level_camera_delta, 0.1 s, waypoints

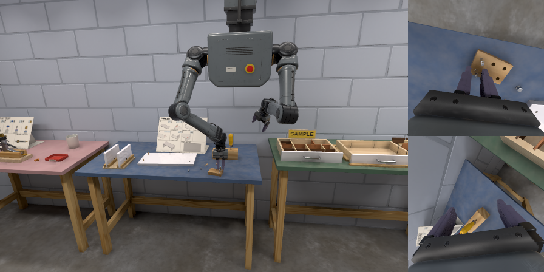R 378 485 1635, -12 84 53, 55 50 -66, 94. L 87 703 1421, 0 100 0, -99 0 16, 24. Base. Camera 748, -1 32 95, 100 4 0

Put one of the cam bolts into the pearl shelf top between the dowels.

R500500500 L500499500501500500476 B500500500
